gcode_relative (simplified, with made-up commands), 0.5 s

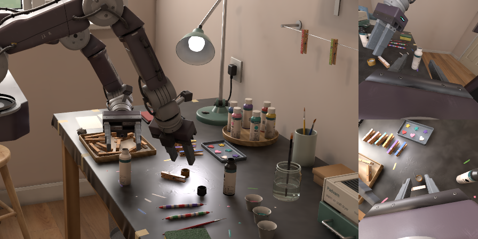R 564 -159 64, 41 34 -85, 63 -78 0, 42. L 425 -69 85, -26 -94 -23, -96 27 0, 70. Camera -61 -1534 699, 38 86 -33, 92 -40 3

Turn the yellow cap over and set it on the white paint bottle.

T1 G91 G1 X4.7 Y4.0 Z-12.2 A0.0 B0.0 C0.0 S34.3
T2 G91 G1 X-4.5 Y-12.8 Z-6.6 A0.0 B0.0 C0.0 S66.7
